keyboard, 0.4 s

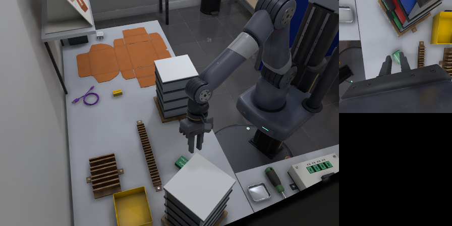R 86 821 549, -1 95 -33, -84 -18 -51, 24. Base. Camera 969, 0 76 66, 100 1 0

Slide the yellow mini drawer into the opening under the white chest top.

> a72 f14 s51 k5 e5 l8
